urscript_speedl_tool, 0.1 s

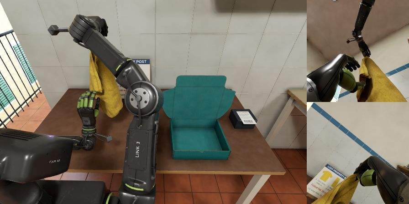R -247 209 748, -5 76 64, -6 -64 76, 0, tips 12 54 118, 21 53 125, 2 58 126, -12 49 122, -27 51 109. L -277 457 658, 14 -44 89, 6 90 43, 46, tips 15 -16 124, 21 -77 125, 4 -77 125, -12 -78 122, -27 -80 109. Base. Camera 1572, 0 60 80, 100 1 0

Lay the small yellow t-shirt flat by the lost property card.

speedl(in_tool([0.004, 0.003, 0.005, 0.00, 0.00, 0.00]), a=5) # right
rq_move(255) # right
set_thumb([0.000, 0.000, 0.000]) # right
set_index([0.000, 0.000, 0.000]) # right
set_middle([0.000, 0.000, 0.000]) # right
set_ring([0.000, 0.000, 0.000]) # right
set_little([0.000, 0.000, 0.000]) # right
speedl(in_tool([0.008, 0.004, 0.031, 0.00, 0.00, 0.00]), a=5) # left
rq_move(135) # left
set_thumb([0.000, 0.000, 0.000]) # left
set_index([0.000, 0.000, 0.000]) # left
set_middle([0.000, 0.000, 0.000]) # left
set_ring([0.000, 0.000, 0.000]) # left
set_little([0.000, 0.000, 0.000]) # left
set_base([0.000, 0.000, 0.00])
